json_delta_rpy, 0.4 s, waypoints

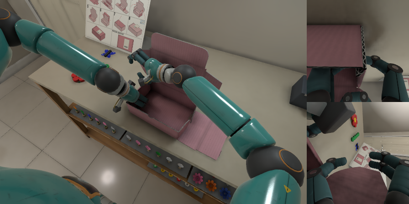R 579 156 895, 19 92 -35, 7 34 94, 47, tips 0 -33 130, 12 32 130, -12 31 130. L 517 115 779, 44 -5 -90, 14 99 1, 7, tips 0 14 128, 12 -11 129, -12 -9 130. Base. Camera 206 -155 1320, 49 31 -81, 48 -87 -4

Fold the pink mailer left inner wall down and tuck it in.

{"right": {"position": {"x": 1.8, "y": 1.1, "z": -10.0}, "rotation": {"roll": 0.0, "pitch": 0.0, "yaw": -0.1}, "thumb": {"thumb_x": 0.0, "thumb_y": 0.2, "thumb_z": 0.4}, "index": {"index_x": 0.0, "index_y": 0.6, "index_z": 0.2}, "middle": {"middle_x": 0.0, "middle_y": 1.1, "middle_z": 0.2}}, "left": {"position": {"x": -0.2, "y": -0.6, "z": -2.8}, "rotation": {"roll": -0.1, "pitch": 0.2, "yaw": -0.1}, "grip": 0.00, "thumb": {"thumb_x": 0.0, "thumb_y": -6.0, "thumb_z": -1.5}, "index": {"index_x": 0.0, "index_y": 2.0, "index_z": -1.5}, "middle": {"middle_x": 0.0, "middle_y": 12.0, "middle_z": -9.5}}, "base": {"forward": 0.2, "left": 0.0, "turn_left": 0.0}}
